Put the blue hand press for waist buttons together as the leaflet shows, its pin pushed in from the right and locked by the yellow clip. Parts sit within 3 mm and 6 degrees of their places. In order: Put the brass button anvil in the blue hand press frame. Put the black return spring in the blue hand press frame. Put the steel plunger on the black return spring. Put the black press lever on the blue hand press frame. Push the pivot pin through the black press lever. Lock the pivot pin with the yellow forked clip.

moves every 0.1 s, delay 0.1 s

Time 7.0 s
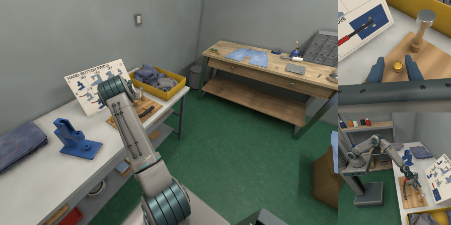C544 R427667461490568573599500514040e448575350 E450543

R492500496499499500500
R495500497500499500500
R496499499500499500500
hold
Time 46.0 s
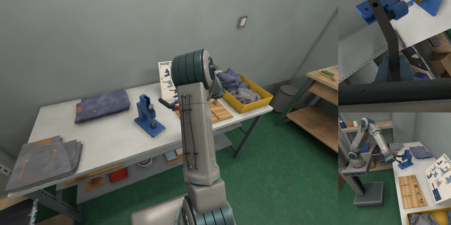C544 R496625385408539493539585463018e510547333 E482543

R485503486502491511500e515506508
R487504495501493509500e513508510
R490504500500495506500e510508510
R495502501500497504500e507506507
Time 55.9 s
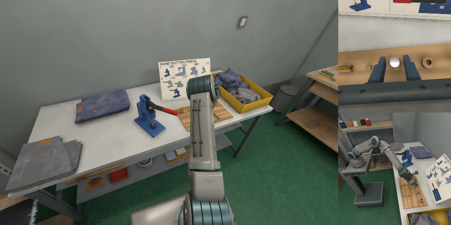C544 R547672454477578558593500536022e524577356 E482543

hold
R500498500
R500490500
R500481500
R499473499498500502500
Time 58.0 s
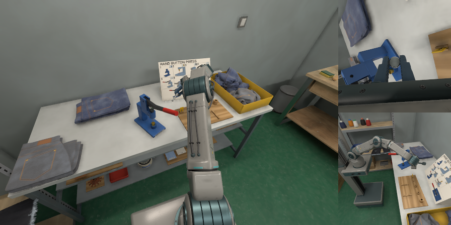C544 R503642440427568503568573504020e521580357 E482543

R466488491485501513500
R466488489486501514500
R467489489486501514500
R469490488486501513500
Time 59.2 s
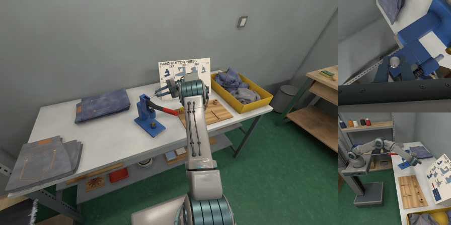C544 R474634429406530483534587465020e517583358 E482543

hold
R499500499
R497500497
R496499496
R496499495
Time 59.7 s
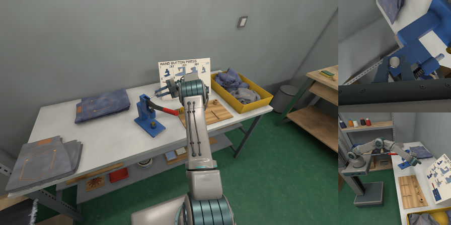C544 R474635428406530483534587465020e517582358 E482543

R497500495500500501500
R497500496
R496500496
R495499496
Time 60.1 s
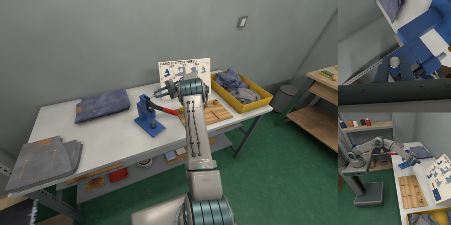C544 R472634427406529483534587465020e516581357 E482543

R495499495
R496499496
R496500496
R496500496
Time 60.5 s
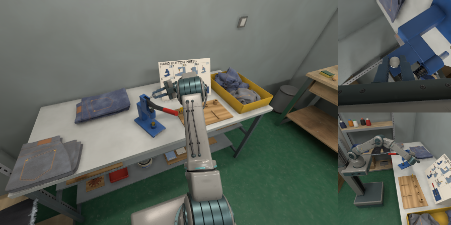C544 R470634425406529483534587465020e514578356 E482543

R496500495
R496500495
R496500496
R495499496
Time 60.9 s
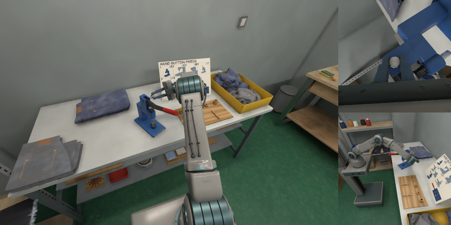C544 R469634423406529483534587465020e513577356 E482543

R496500496
R496500495
R496500496
R495499495
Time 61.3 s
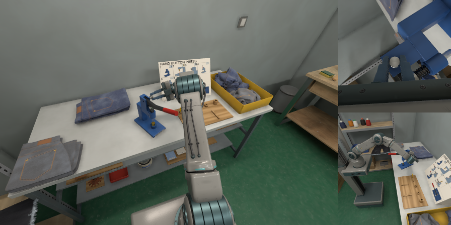C544 R467634421406529483534587465020e512575354 E482543

R495499495
R496500496
R496500496
R496500496
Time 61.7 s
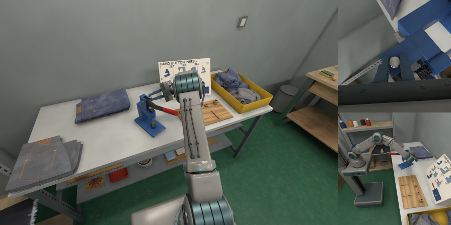C544 R465634420406530483534587465020e511573354 E482543

hold
hold
hold
R500500500500500500511
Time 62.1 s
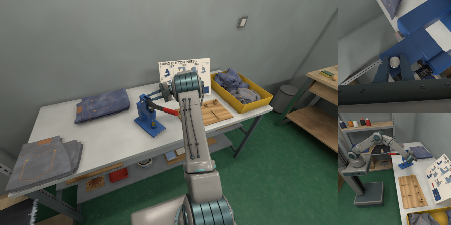C544 R464634419406529483534587465020e510573353 E482543

hold
hold
hold
R504499501
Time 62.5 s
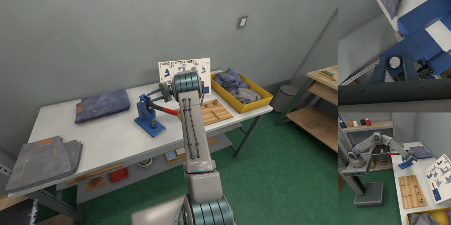C544 R464634419406529483534587465031e510573353 E482543

R512497505
R519496509501500499500
R523496510502500497500
R523498510505499495500
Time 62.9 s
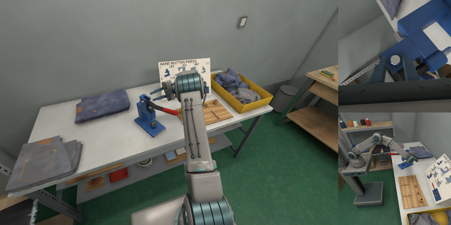C544 R470633421407531484535587466031e513574354 E482543

R522500509509499491500
R522503509512499489500
R522505508514498487500
R523509508514498486503
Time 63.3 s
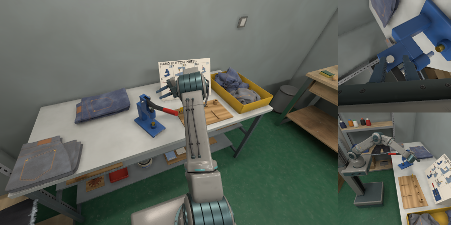C544 R480634425413547488548585480031e514572353 E482543

R523510508515498486500
R523511506515499486500
R523512506514499487500
R523513506514499487503
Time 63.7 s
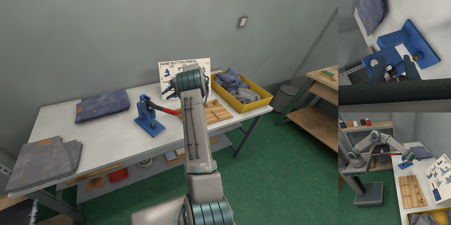C544 R489639428424564498564576498034e513568351 E482543

R524514506514498486500
R523512506514498486500
R522512506514499486500
R523513506514499486500
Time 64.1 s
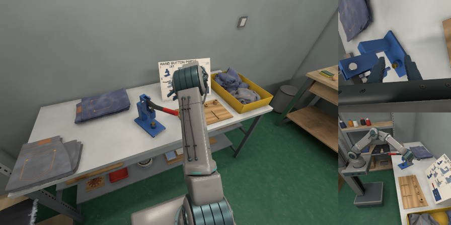C544 R499644431437577511578561514037e510564348 E482543

R523512507514499486500
R523511507514499486503
R523512507514499486500
R522513507514498486500
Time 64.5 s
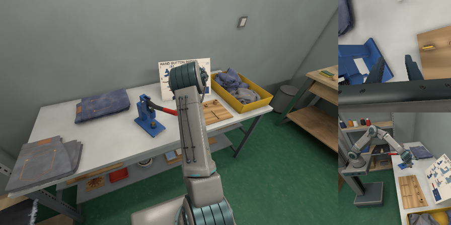C544 R507649433451584524587544524040e508561345 E482543

R520515508514498486500
R517516509514499487500
R513517509514499487500
R510517508513499488500
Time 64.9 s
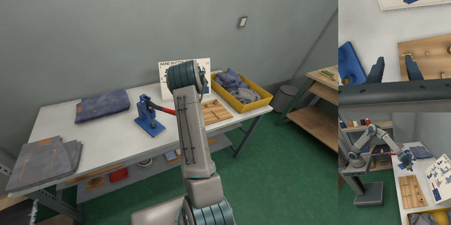C544 R516656437468585543593518534040e506559343 E482543

R505515507510499490500
R503512505508499492500
R501508504506500495500
R501505502503500497500
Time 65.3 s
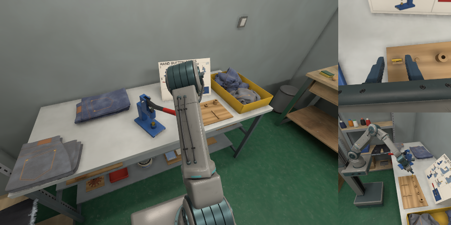C544 R517661439477582552593503536040e506559344 E482543

R500502501501500498500
hold
hold
hold
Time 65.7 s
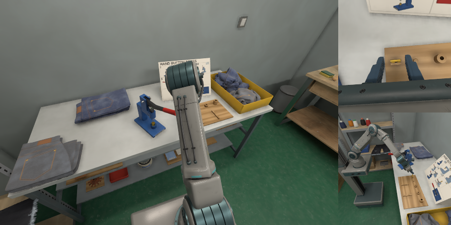C544 R517662440479582553593500536040e506559344 E482543

R499507502
R498515505501500501497
R498521507
R498520507
R498517505
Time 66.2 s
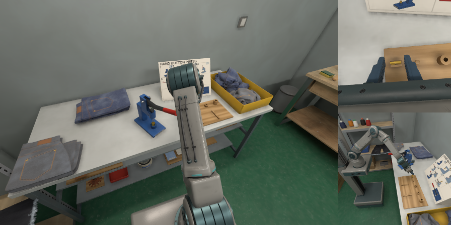C544 R517668442478581554593501536037e507564347 E482543

R498513504
R500507502
hold
hold
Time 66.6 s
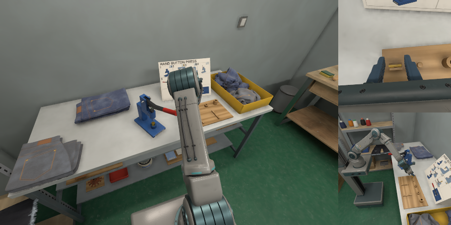C544 R516673443479581554593501536037e507567349 E482543

R500500500500500500475
hold
hold
hold
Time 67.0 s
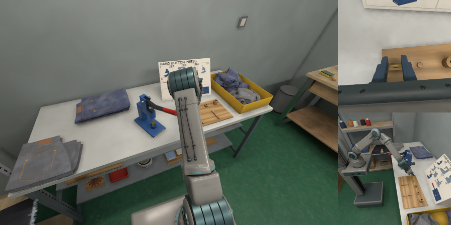C544 R516673443479581554593501536025e507567349 E482543

R500498500
R500491500
R499482500500499500500
R497475498500495500500
R495471497500490500500
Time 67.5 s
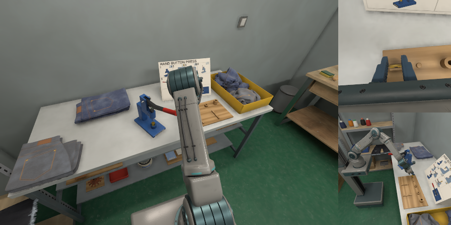C544 R516669443478581554593501536025e507565348 E482543

R491469496500485500500
R487470494500482500500
R484471492500481500500
R483471491500481500500
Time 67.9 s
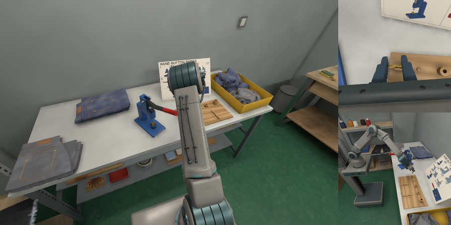C544 R512657442469581549584500554025e507559344 E482543

R482471490500481500500
R481472490500481500500
R480472489499481500500
R480473489499481500500
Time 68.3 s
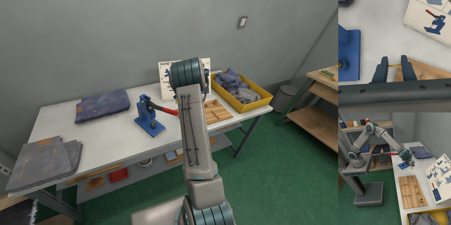C544 R504644437456581538564500576025e508554340 E482543

R480473489500480500500
R481474489500480500500
R480474488500481501500
R479474487500481501500
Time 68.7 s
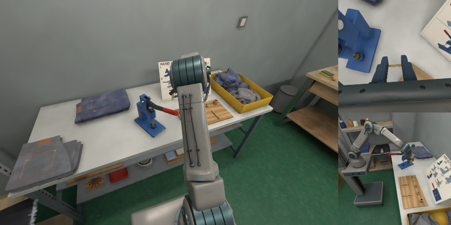C544 R497634433448582526544500590025e509553338 E482543

R479475487500481500500
R478476487500481500500
R477478487499481500500
R476478486499481500500
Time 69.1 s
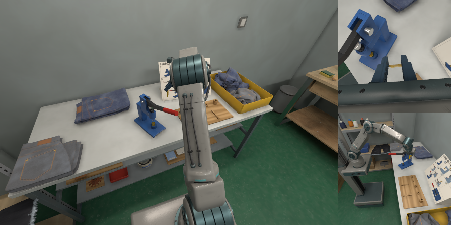C544 R488623428443581511518499598025e508552337 E482543

R476480485500480500500
R475482485500481501500
R474484484500481500500
R473486484500481500500
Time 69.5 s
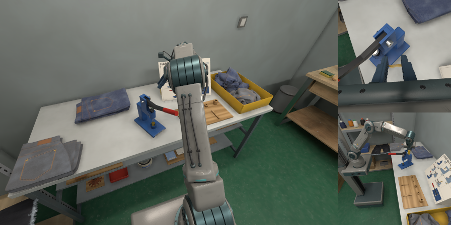C544 R478615422442581495490500600025e507553338 E482543

R472489483500481500500
R472492483500481500500
R472495483499481500500
R471498483499481500500
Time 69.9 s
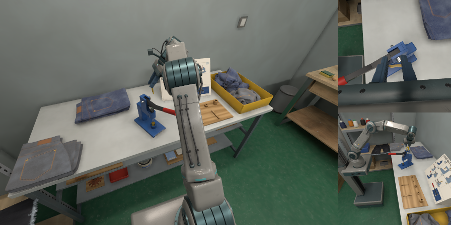C544 R467610415446582480464499593025e503555339 E482543

R473504484500481500500
R477509486500482501500
R484513491500485501500
R491516495500488500500
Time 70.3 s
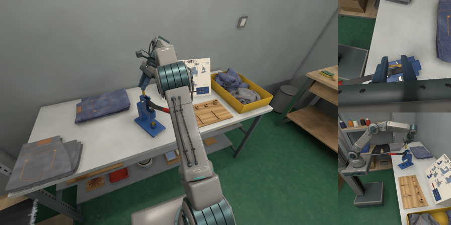C544 R456611408453582466440499580025e497559341 E482543

R497514498500492500500
R499510499500495500500
R501504500500497500500
hold
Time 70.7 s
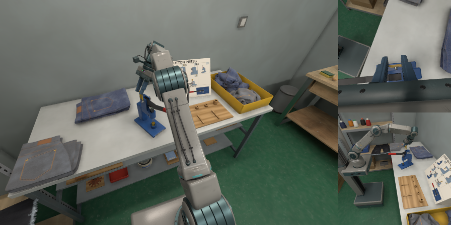C544 R453617407458581460430499571025e495564344 E482543

hold
R501501500
R501502501
R502504502
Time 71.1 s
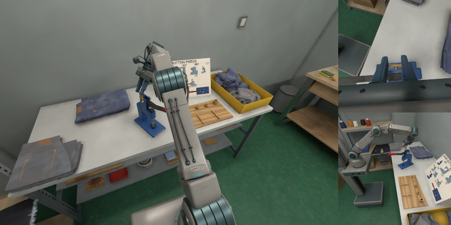C544 R454617407459581459429499571025e495564344 E482543

R502505502
R502505502
R501505501
R501506501
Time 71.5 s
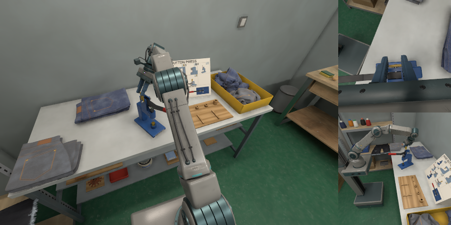C544 R454619408458581459429499571025e495565345 E482543

R501506500
R501506500
R500506500
R500506500
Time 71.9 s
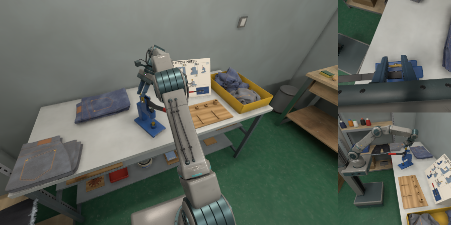C544 R455622408458581459429499571025e495565345 E482543

R500506500
R500506500
R500506500
R500506500
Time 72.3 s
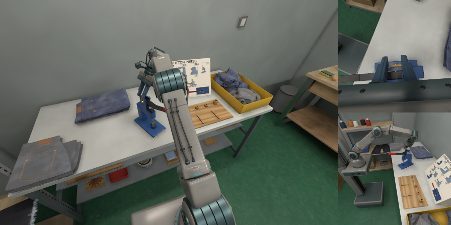C544 R455624408458581459429499571025e495566346 E482543

R500506500
R500506500
R500505500
R500505500
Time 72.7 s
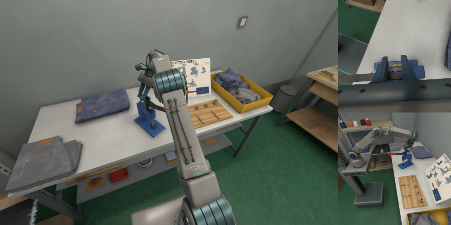C544 R454627408458581459429499571025e495566346 E482543

R500506500
R500506500
R500505500
R501503500
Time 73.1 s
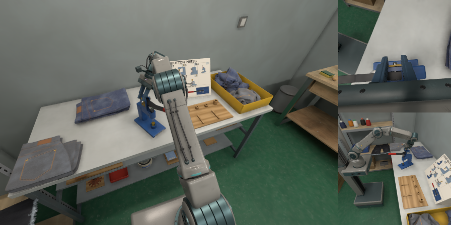C544 R454629408458581459429499571025e494567346 E482543

R501502500
R501499501
hold
hold
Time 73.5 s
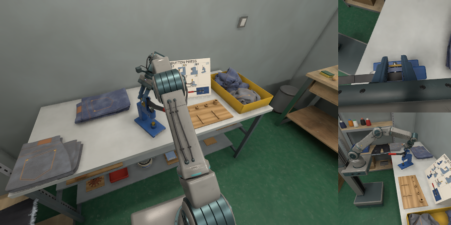C544 R454629408458581459429499571025e494567346 E482543

R500500500
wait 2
R501500500500500500510
R501500500500500500504
hold
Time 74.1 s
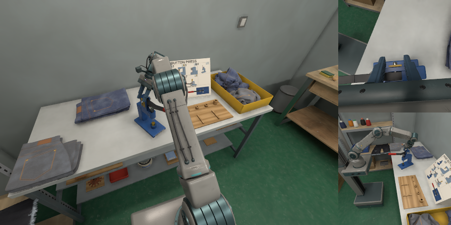C544 R454629408458581459429499571035e494567346 E482543

hold
R501496501
R502489502
R504479501500500500506
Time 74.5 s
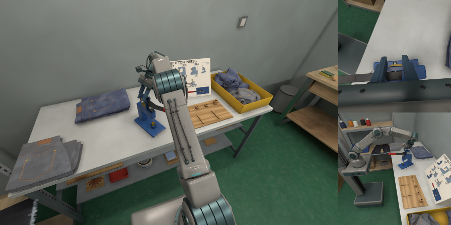C544 R455627408458581459430499571029e495567346 E482543

R505470499
R506464496500500500511
R507462492
R508464490500500500506
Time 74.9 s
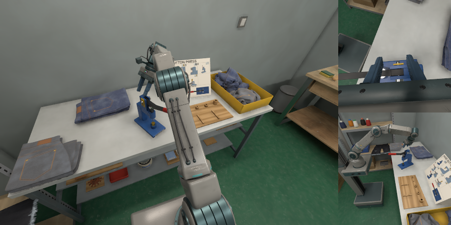C544 R457616407459581459430499571046e496564345 E482543

R507469490
R505477493499500500503
R503484495
R502491497
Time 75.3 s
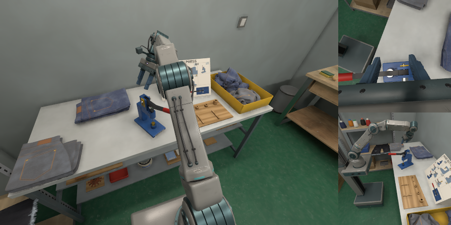C544 R459604404459581459430500571055e498558341 E482543

R501495498
hold
hold
hold
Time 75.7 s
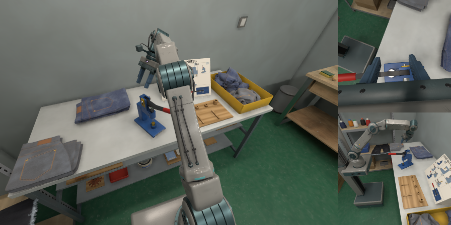C544 R460602403459581459430500571055e498557340 E482543

hold
hold
hold
hold
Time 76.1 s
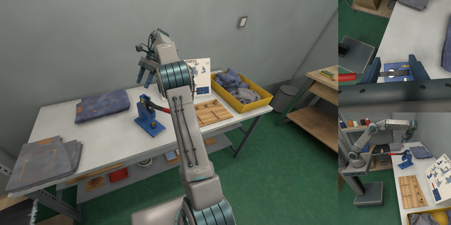C544 R460602403459581459430500571055e498557340 E482543

hold
hold
hold
hold
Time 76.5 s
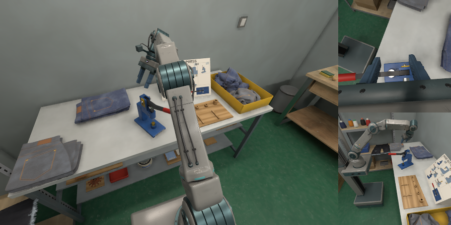C544 R460602403459581459430500571055e498557340 E482543

done
